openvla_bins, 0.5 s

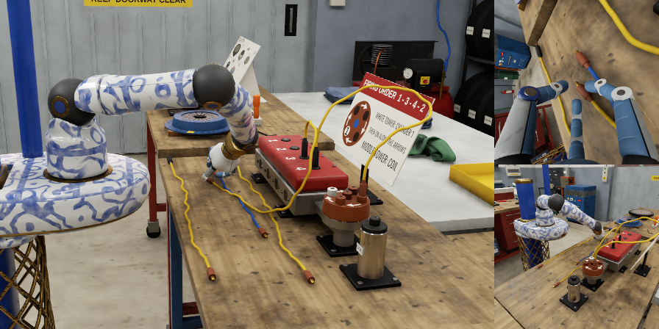R -106 21 1775, -40 39 83, 30 91 -29, 30, tips 0 -23 147, 20 12 146, -20 11 147. Base. Camera 1437, 2 -95 -31

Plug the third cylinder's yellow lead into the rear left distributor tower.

116 148 128 128 125 127 54 128 128 128 128 128 128 128 128 128 128 128 128
